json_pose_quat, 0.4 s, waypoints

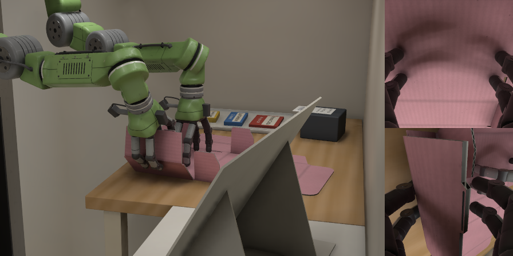R 543 -137 64, 5 52 -85, 7 85 52, 59, tips 19 -39 147, 18 36 146, -18 36 147, -18 -38 147. L 565 25 17, 1 0 -100, 9 100 0, 112, tips 18 65 147, 18 -63 147, -18 -65 147, -18 65 147. Base. Camera 1074 -1336 464, -34 91 -25, 94 35 0
{"right": {"position": [0.543, -0.137, 0.064], "rotation": [0.014, 0.040, 0.961, 0.272], "gripper": 0.059, "thumb": [0.019, -0.039, 0.147], "index": [0.018, 0.036, 0.146], "middle": [-0.018, 0.036, 0.147], "ring": [-0.018, -0.038, 0.147]}, "left": {"position": [0.565, 0.025, 0.017], "rotation": [0.004, 0.044, 0.999, -0.002], "gripper": 0.112, "thumb": [0.018, 0.065, 0.147], "index": [0.018, -0.063, 0.147], "middle": [-0.018, -0.065, 0.147], "ring": [-0.018, 0.065, 0.147]}, "base": [0.000, 0.000, 0.000]}

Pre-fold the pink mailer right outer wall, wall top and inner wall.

{"right": {"position": [0.549, -0.096, 0.074], "rotation": [0.006, 0.042, 0.986, 0.163], "gripper": 0.026, "thumb": [0.019, -0.029, 0.146], "index": [0.018, 0.023, 0.145], "middle": [-0.018, 0.022, 0.144], "ring": [-0.018, -0.023, 0.145]}, "left": {"position": [0.562, 0.027, 0.002], "rotation": [0.002, 0.045, 0.999, -0.003], "gripper": 0.115, "thumb": [0.018, 0.065, 0.146], "index": [0.018, -0.066, 0.147], "middle": [-0.018, -0.065, 0.146], "ring": [-0.018, 0.061, 0.148]}, "base": [0.000, 0.000, 0.001]}
